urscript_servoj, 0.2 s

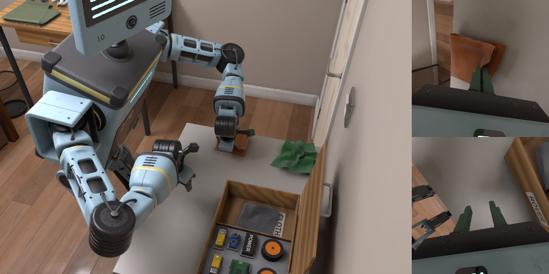R joints 109 49 -103 141 69 -68 25, 321 -130 116, 8 24 -97, 94 -34 0, 40. L joints 96 27 -102 106 66 -103 84, 411 183 27, 1 47 -88, 0 -88 -47, 3. Torso joints 437. Base. Camera 642 -878 1096, -22 69 -69, 96 29 -2
servoj([1.8985, 0.8592, -1.7975, 2.4657, 1.2111, -1.1940, 0.4294]) # right
rq_move(162) # right
servoj([1.6835, 0.4683, -1.7857, 1.8556, 1.1537, -1.8046, 1.4644]) # left
rq_move(248) # left
set_torso([0.437])
set_base([0.000, 0.000, 0.0000])

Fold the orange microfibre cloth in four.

servoj([1.9011, 0.8594, -1.7958, 2.4667, 1.2133, -1.1952, 0.4295]) # right
servoj([1.6954, 0.4672, -1.7989, 1.8563, 1.1620, -1.7933, 1.4687]) # left
rq_move(255) # left
